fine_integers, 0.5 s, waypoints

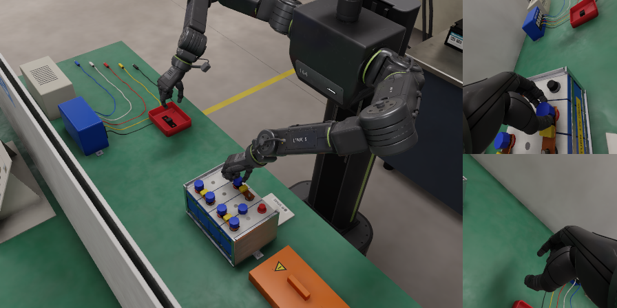R 466 -285 217, 0 0 -100, 100 1 0, 22, tips 12 15 105, 13 63 105, 5 36 62, -8 34 55, -18 33 50. L 460 48 154, 0 0 -100, -58 82 0, 20, tips 14 -23 104, 20 -55 105, 5 -56 105, -8 -35 48, -18 -35 43. Base. Camera 959 684 1055, -42 -57 -71, -80 60 0
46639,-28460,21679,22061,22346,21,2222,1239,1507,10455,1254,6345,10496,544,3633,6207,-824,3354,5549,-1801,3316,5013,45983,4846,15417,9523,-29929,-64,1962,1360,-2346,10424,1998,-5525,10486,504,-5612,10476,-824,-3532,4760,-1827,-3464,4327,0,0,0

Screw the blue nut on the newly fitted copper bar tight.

46602,-28519,21676,22066,22349,20,2235,1248,1545,10454,1249,6347,10493,543,3635,6219,-826,3355,5550,-1747,3319,4950,46165,4761,15376,2509,-31380,-72,463,1353,-3733,10040,1939,-4976,10307,505,-5056,10301,-836,-3459,4822,-1800,-3471,4337,-5,20,0
